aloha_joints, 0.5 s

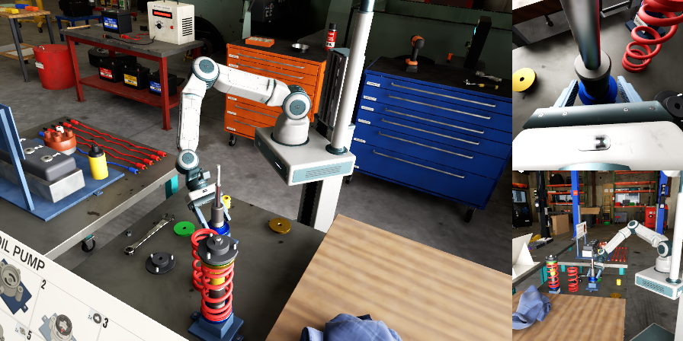R joints 15 69 51 100 6 29 -103, 489 342 101, -25 73 -64, 94 33 1, 74. Torso joints 516. Base. Camera 773 1217 868, -36 -77 -52, -92 38 7
[0.270, 1.208, 0.893, 1.749, 0.101, 0.508, -1.794, 0.67, 0.516, 0.000, 0.000, 0.000]

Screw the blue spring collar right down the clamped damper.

[-0.023, 1.363, 0.864, 1.154, -0.160, 1.386, -2.109, 0.59, 0.516, 0.000, 0.000, -0.001]
